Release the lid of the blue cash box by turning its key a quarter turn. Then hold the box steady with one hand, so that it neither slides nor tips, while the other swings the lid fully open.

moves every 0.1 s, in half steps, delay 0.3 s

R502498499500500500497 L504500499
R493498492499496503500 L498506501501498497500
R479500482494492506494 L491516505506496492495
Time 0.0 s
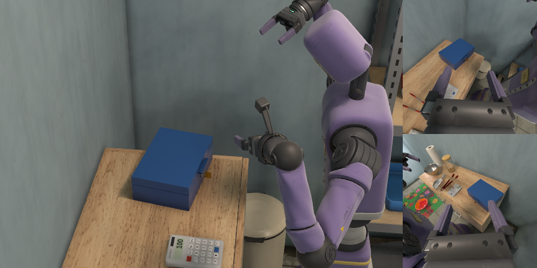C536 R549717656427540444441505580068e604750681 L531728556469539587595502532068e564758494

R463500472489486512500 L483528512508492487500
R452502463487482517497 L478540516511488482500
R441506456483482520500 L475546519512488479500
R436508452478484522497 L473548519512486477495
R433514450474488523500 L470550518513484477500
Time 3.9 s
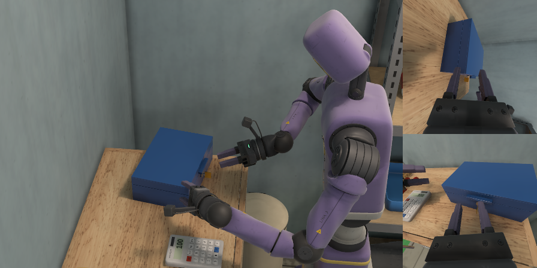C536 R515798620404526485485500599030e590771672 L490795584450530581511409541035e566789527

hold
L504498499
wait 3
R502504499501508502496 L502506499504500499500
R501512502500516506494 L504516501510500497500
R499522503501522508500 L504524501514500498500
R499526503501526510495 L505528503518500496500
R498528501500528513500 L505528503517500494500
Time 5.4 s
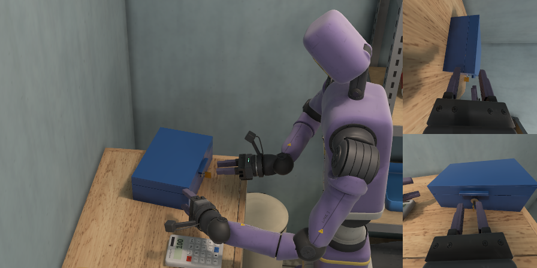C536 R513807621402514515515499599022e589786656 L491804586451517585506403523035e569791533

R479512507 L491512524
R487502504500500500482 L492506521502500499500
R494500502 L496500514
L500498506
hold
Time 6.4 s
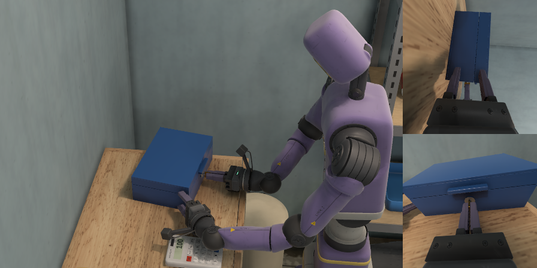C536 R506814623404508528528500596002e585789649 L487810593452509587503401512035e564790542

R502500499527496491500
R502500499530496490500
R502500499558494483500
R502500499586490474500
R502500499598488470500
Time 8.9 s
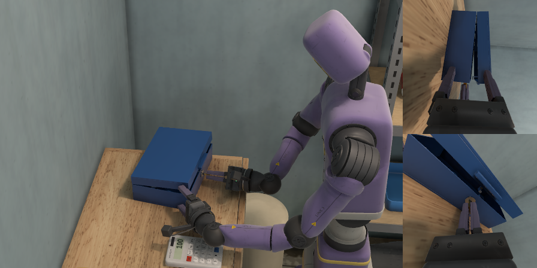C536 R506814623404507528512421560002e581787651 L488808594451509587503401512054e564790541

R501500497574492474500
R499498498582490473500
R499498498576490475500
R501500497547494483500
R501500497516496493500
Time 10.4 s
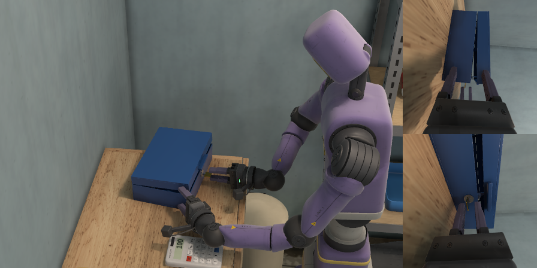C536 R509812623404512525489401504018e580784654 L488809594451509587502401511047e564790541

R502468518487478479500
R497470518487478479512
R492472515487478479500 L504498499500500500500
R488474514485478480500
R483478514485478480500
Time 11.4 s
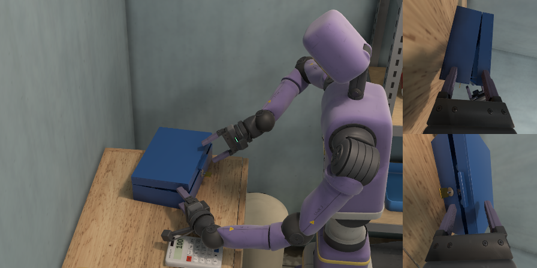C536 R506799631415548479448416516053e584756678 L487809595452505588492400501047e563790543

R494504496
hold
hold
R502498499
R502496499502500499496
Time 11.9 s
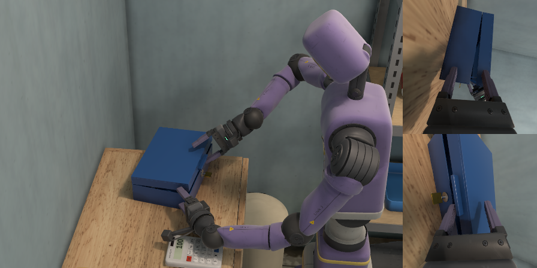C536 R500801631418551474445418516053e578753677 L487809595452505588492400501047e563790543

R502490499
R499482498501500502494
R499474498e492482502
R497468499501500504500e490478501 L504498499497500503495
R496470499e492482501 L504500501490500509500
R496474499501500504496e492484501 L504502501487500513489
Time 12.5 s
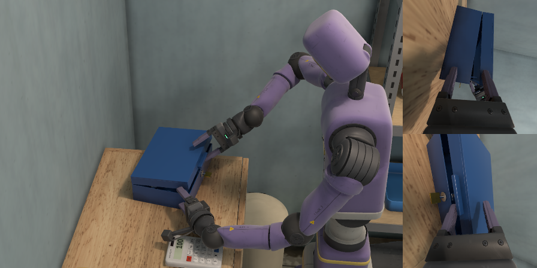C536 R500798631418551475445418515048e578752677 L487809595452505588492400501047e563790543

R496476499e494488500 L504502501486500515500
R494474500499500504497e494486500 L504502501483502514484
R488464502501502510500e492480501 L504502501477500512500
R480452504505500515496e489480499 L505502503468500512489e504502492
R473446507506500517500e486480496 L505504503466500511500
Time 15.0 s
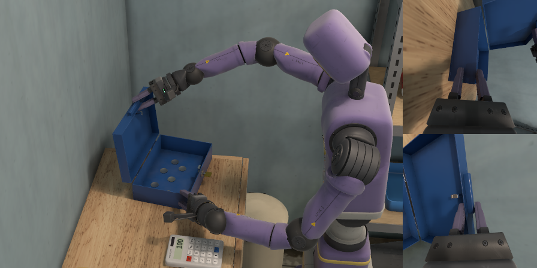C536 R453766644412542476455412513018e550729657 L488811596450529581512409540023e565790539

hold
R506500498
hold
hold
R508500499500500500514
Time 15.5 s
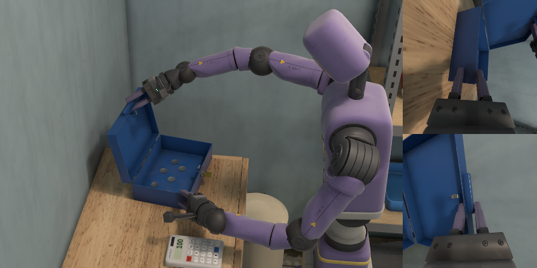C536 R449767645413544476452413514017e545733650 L488811596450530581512409540023e565790539

R508498499 L503504497500500500510
R510498499
R513496500499500498511 L503504495497500499518
R520490502 L504502494
R533482504500500500508 L508494491500500500508
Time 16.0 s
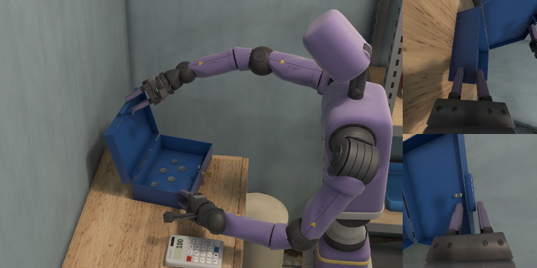C536 R450767646413544476452413514031e546733650 L488811596450529581512409540023e565790539

R550476511501500497500 L513488483
R561472518503500495507 L520482472500500500506
R567470524503500491500 L527472462
R571470530504500486508 L531468452500500500507
R570472534505500484500 L531466448
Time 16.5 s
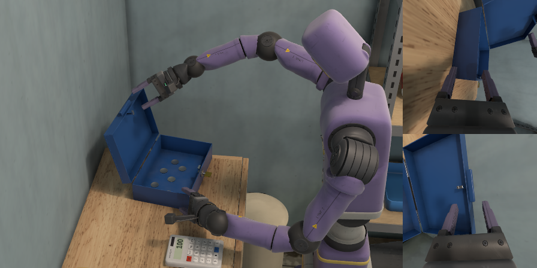C536 R457763648414545476451414513052e551725658 L490811593450530581512410541054e567791537

R564476536505500482507 L530466450502500499507
R553482533505500482500 L526472458
R538488527505500484500 L520480470
R521492512 L510488484
hold
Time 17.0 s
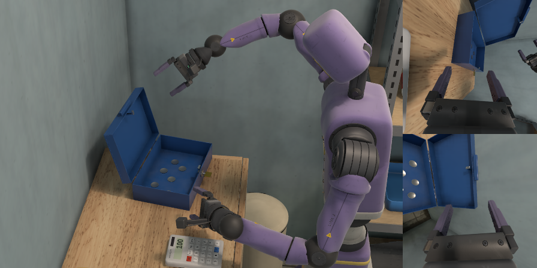C536 R475756657421557478440421511068e566713668 L498802580449530581511410541068e575791525

R504498499
hold
hold
R503498497
hold
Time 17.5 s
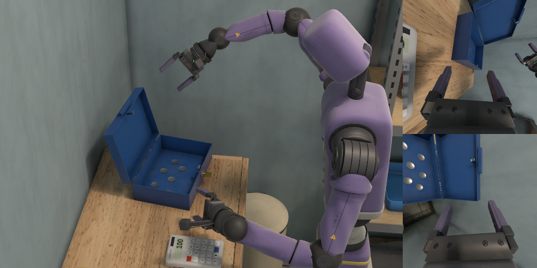C536 R478755660424562479436424509068e570713670 L499800578450530581511409541068e577791521

hold
hold
L503498497
hold
hold
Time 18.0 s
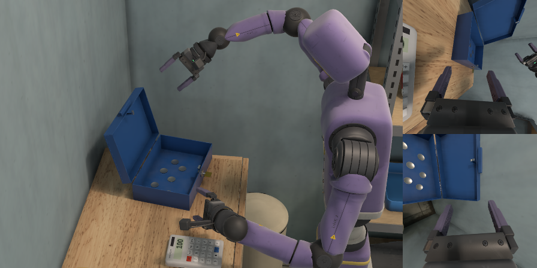C536 R478755660424562479436424509068e570713670 L499800578450530581511409541068e577791522

hold
hold
hold
hold
hold
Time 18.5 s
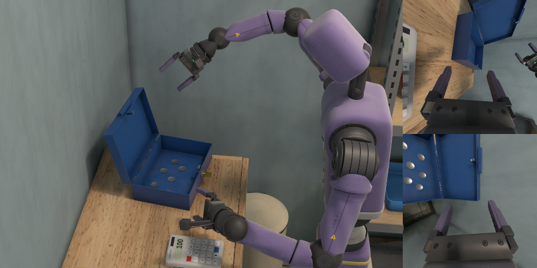C536 R478755660424562479436424509068e570713670 L499800578450530581511409541068e577791522

done
